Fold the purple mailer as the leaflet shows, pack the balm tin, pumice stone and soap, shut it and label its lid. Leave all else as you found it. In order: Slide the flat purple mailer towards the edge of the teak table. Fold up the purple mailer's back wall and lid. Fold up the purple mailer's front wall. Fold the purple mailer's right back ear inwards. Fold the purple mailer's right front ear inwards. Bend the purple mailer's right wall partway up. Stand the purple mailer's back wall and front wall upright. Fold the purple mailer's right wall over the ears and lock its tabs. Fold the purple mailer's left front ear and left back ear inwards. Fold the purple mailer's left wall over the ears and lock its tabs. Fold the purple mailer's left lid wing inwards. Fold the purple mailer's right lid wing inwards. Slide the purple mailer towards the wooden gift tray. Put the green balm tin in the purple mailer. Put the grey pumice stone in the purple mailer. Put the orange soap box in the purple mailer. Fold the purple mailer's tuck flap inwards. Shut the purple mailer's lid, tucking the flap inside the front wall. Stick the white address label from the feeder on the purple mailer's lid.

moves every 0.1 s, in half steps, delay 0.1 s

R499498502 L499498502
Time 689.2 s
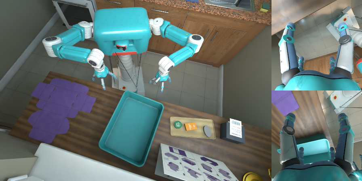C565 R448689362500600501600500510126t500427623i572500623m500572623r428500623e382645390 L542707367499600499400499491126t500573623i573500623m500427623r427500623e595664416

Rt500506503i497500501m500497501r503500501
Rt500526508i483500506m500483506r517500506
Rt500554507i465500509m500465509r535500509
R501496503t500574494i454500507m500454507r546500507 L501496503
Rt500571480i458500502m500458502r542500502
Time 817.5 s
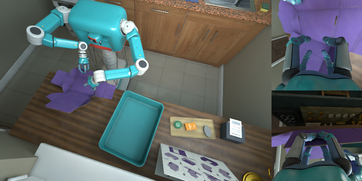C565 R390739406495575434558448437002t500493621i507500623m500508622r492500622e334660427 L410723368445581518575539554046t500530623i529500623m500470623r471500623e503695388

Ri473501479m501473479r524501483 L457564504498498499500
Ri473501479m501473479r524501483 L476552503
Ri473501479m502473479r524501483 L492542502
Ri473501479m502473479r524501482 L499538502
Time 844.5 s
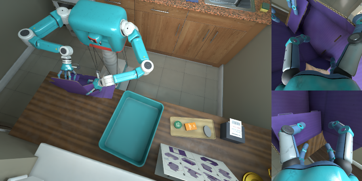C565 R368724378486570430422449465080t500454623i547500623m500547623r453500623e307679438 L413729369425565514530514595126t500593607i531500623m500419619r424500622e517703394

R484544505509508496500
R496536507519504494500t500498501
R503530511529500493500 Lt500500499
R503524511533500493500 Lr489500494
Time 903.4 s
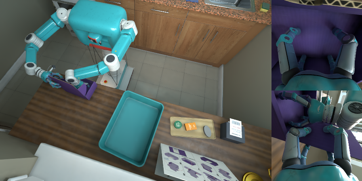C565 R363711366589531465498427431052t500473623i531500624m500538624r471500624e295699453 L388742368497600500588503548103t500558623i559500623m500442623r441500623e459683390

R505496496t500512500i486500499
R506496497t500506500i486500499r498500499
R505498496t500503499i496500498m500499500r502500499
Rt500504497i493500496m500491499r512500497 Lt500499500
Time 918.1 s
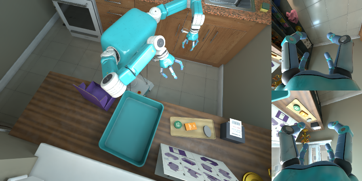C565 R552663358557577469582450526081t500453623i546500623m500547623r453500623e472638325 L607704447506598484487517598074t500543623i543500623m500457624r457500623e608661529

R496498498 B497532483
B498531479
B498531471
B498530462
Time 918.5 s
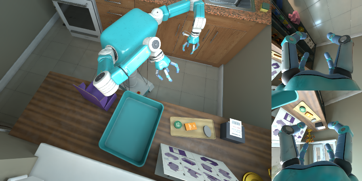C565 R544663353554577465584450519081t500453623i546500623m500547623r453500623e460638328 L606704437505598483495517598074t500543623i543500623m500457624r457500623e616661517

L498496499500502500500 B498528457
B499526454
B500525446
R498498499 L498498499 B500523439
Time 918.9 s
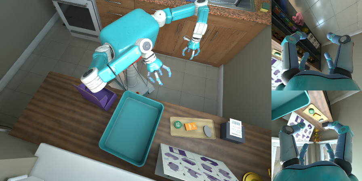C565 R533663348550576459586449509081t500453623i546500623m500547623r453500623e448638331 L604704424502598483508517598074t500543623i543500623m500457624r457500623e621661505

B501521434
R497498501 B501519432
R500498500 B502517424
L498498499 B503515421
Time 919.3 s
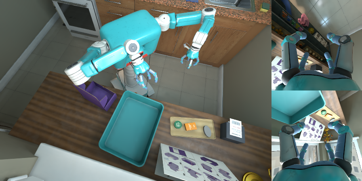C565 R509663341539576449586449490081t500453623i546500623m500547623r453500623e421638345 L596704400499598483529517594074t500543623i543500623m500457624r457500623e631661471

L498498499 B503512420
R500498500 B504510415
B505507415
B505504413
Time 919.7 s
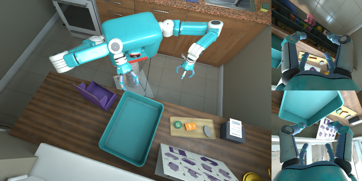C565 R487663339528576442582449473081t500453623i546500623m500547623r453500623e405638358 L584704379495598483547517586074t500543623i543500623m500457624r457500623e633661446

B506502411
B507499413
B507496414
B507494414
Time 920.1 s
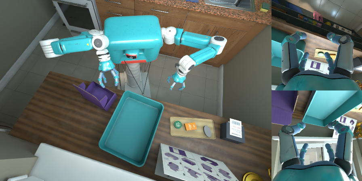C565 R460663342513576437573449453081t500453623i546500623m500547623r453500623e385638381 L563704356491598485568517572074t500543623i543500623m500457624r457500623e629661410

R497498501 B507491419
L498498499 B507488424
B507485431
L500498500 B506483439
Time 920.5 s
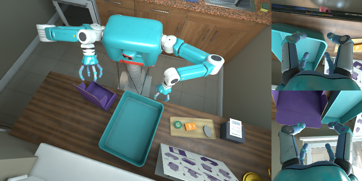C565 R430663352494576436556449434081t500453623i546500623m500547623r453500623e369638415 L533704336487598488585517549074t500543623i543500623m500457624r457500623e609662364

B505480447
R503498499 B503478449
B502476452
B502474453
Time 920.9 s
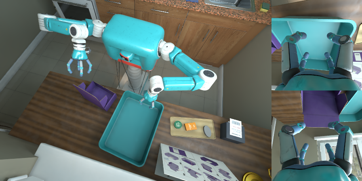C565 R415663361483577438544449426081t500453623i546500623m500547623r453500623e366638434 L514704328485598491593517534074t500543623i543500623m500457624r457500623e593662342

B503472455
B503470461
L502498501 B504469466
B504468468
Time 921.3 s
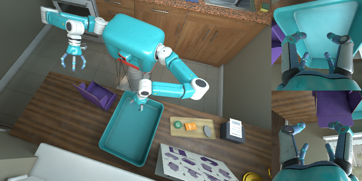C565 R406663368477577440536450421081t500453623i546500623m500547623r453500623e365638445 L501704325485599492596517524074t500543623i543500623m500457624r457500623e583662332

B505466475
B505465480
R502496501 B505464490
hold
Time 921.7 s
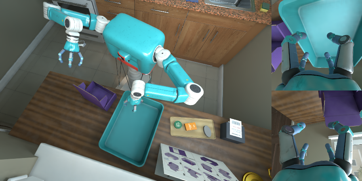C565 R401663374472577442530449419081t500453623i546500623m500547623r453500623e366638454 L493704324484599493597517517074t500543623i543500623m500457624r457500623e573661324

L504496502
hold
hold
L502498501
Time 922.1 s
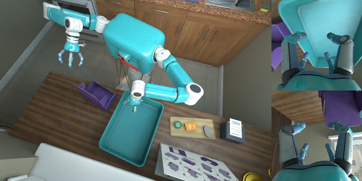C565 R401663374472577442530449419081t500453623i546500623m500547623r453500623e366638454 L493704324484598493597517517074t500543623i543500623m500457624r457500623e574661324

hold
hold
R487520491502488496500t500494500i507500500m500505500r494500500 L543500487501494498500 B500500500
R473544478504478493500t500487500i513500500m500512500r487500500 L585502474503490495500
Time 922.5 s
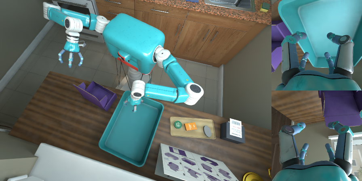C565 R400665373475577442532450420082t500452623i547500624m500548623r452500623e365639456 L496705322485599493597516518074t500543623i543500623m500457624r457500623e577661326

R466552479502474492500m500512500 L601502473503490495500
R470554468503470490500 L607504467503486495500
R469556465505470491500 L609508468503486495500
R468550476504472493500 L605504471503488495500
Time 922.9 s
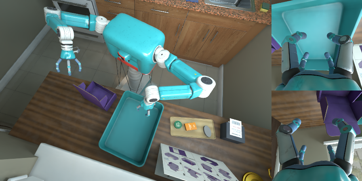C565 R395676367491580440543449425105t500441623i558500624m500559623r441500623e361648458 L516706317488599494596513527074t500543623i543500623m500456624r457500623e591659335

R464552478502474492500 L599504470503488495500
R463554475503474490500 L594504465503488495500
R463554475505474491500 L596504466504488493500
R465552476505474491500 L598504467503488495500
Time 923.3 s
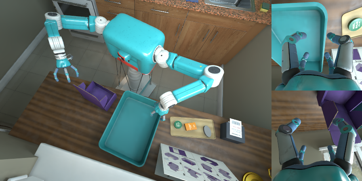C565 R387688361508581442554448434106t500441623i559500624m500560623r441500623e357657458 L538707309492600496593508535074t500543623i543500623m500456624r457500623e603654348

R466554475502474492500e495536488 L600504468503488495500
R467554473502472492500 L600504468503488495500
R467552473505472491500 L599508470504488493500
R467554473505472491500 L596516471503490495500e511498522
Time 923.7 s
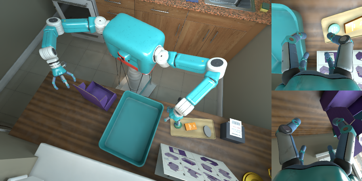C565 R380700356524582448563446444106t500441623i559500624m500560623r440500623e356666455 L559709302496600498590504544074t500543623i543500623m500456624r457500623e608650357

R467554473504472493500 L577544476500492496500
R467554473504472493500 L553572483500494496500
R466552470504474493500 L527592492
R469550474504476493500 L510592499500498500500
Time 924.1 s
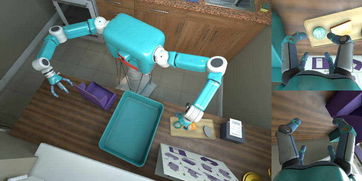C565 R373712350539581457569443456106t500441623i559500624m500560623r440500623e358675446 L574721298500600499587501549074t500543623i543500623m500456624r457500623e609650359

R481530485500484496500 L501558503
L501518503
hold
hold
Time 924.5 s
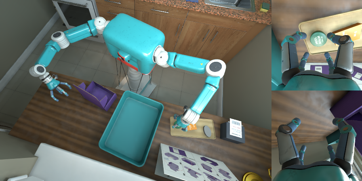C565 R370718347545580462572441462106t500441623i559500624m500560623r440500623e361680438 L574731298499600499587501549074t500543623i543500623m500456624r457500623e608652357

L502520496500490500500
L506540494500482500500
L506546494
L503538499500496500500
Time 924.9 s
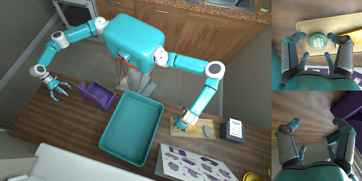C565 R370718347545581462572442462106t500441623i559500624m500560623r440500623e361680438 L575737296499600500583501556074t500543623i543500623m500456624r457500623e608653355

L501522503
hold
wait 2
Lt500495500i495500500m500505500r505500500
hold
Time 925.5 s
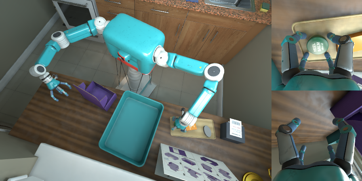C565 R370718347545581461572442462106t500441623i559500624m500560623r440500623e361680438 L575742296499600500582501557074t500543623i543500623m500457624r457500623e607655353

Lt500495500i495500500r505500500
Lt500495500i495500500m500506500r505500500
Lt500495500i494500500m500506500r505500500
Lt500495500i494500500m500506500r505500500
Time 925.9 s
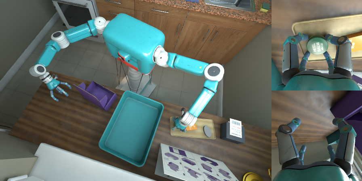C565 R370718347545581461572442462106t500441623i559500624m500560623r440500623e361680438 L575742296499600500583501556061t500537623i537500624m500462624r462500623e607655353

Lt500495500i494500500m500506500r506500500
Lt500494500i494500500m500506500r506500500
Lt500498499i497500499m500503499r502500499
Lt500494498i491500497m500509497r508500497
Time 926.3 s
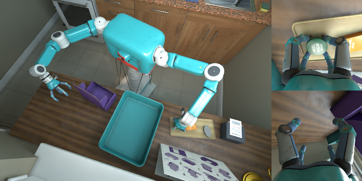C565 R370718347545581461572442462106t500441623i559500624m500560623r440500623e361680438 L575741296499600500582501557054t500533624i533500624m500466624r466500624e607655353

Lt500490496i484500494m500516494r515500495
Lt500487496i481500494m500519494r518500494
Li482500494m500518494
hold
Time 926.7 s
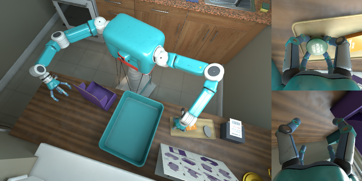C565 R370718347545581461572442462106t500441623i559500624m500560623r440500623e361680438 L575742296499600500583501557052t500532623i532500623m500468623r467500623e607655353

hold
L500452500
L500408500
L501388503
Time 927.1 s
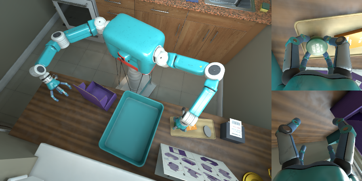C565 R370718347545581462572442462106t500441623i559500624m500560623r440500623e361680438 L575735296499600500583501557052t500532623i532500623m500468623r467500623e608654354

L497390505
L478402511500502500500
L453418522500506500500
L429450534501508498500
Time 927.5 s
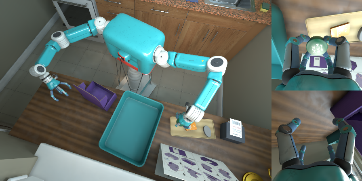C565 R370718347545581461572442462106t500441623i559500624m500560623r440500623e361680438 L570712299500600499584501555052t500532623i532500623m500468623r467500623e609649360

L411480542500508500500
L404496546500510500500
L404498546500510500500
L403498547502510501500
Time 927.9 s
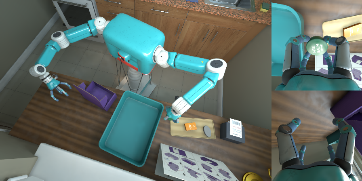C565 R370718347545581461572442462106t500441623i559500624m500560623r440500623e361680438 L550709308500600499587500549052t500532623i532500623m500468623r467500623e606652354

L403500547502510501500
L404498546500510500500
L404498546499510502500e450522438
L403498547501510503500e439518437
